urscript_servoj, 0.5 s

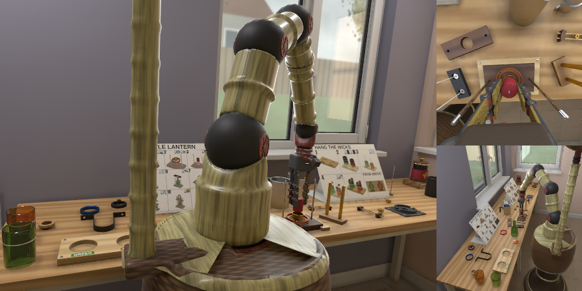R joints 48 24 33 85 0 38 -51, 426 -440 108, 0 0 -100, 5 -100 0, 36. Torso joints 202. Base. Camera -538 235 486, 93 -32 -16, -32 -95 6
servoj([0.8392, 0.4105, 0.5727, 1.4903, -0.0008, 0.6606, -0.8850])
rq_move(186)
set_torso([0.202])
set_base([0.000, 0.000, 0.0000])

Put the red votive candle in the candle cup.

servoj([0.8408, 0.4164, 0.5788, 1.4907, 0.0001, 0.6487, -0.8874])
rq_move(204)
set_base([0.000, 0.000, 0.0002])
